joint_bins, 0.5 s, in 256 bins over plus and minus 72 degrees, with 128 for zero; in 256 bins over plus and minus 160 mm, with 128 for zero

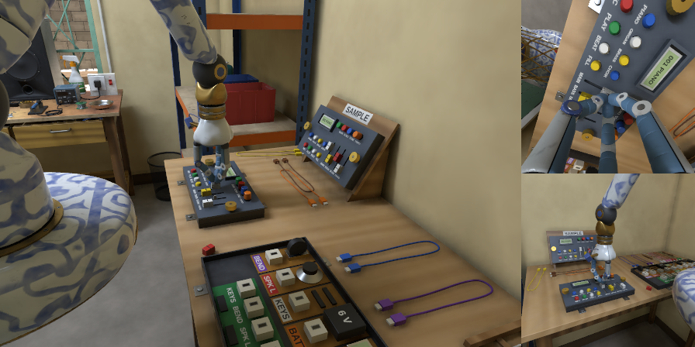R joints -46 39 -11 110 14 31 27, 410 270 64, 1 1 -100, 100 -2 1, 0, tips 0 -8 147, 7 4 148, -7 4 148. Torso joints 573. Base. Camera 269 -465 426, 30 85 -43, 95 -32 1

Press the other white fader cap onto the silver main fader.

129 133 129 127 129 125 127 0 128 133 125 123 124 123 135 124 124 128 128 128 128
